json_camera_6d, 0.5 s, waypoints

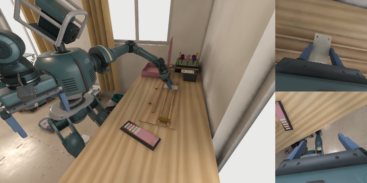R -271 82 365, 3 84 54, -57 46 -68, 110. L 265 -47 978, 50 81 31, -37 52 -77, 57. Base. Camera 563, -3 -84 -54
{"right": {"position": [-0.271, 0.082, 0.365], "rotation": [0.823, 0.287, -0.490, -0.567, 0.458, -0.685], "gripper": 0.110}, "left": {"position": [0.265, -0.047, 0.978], "rotation": [0.785, -0.269, -0.558, -0.370, 0.519, -0.770], "gripper": 0.057}, "base": [0.000, 0.000, 0.000]}

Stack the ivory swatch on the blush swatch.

{"right": {"position": [-0.271, 0.082, 0.365], "rotation": [0.823, 0.287, -0.490, -0.567, 0.458, -0.685], "gripper": 0.110}, "left": {"position": [0.167, 0.056, 0.832], "rotation": [0.743, -0.223, -0.632, -0.478, 0.484, -0.733], "gripper": 0.050}, "base": [0.000, 0.000, 0.000]}
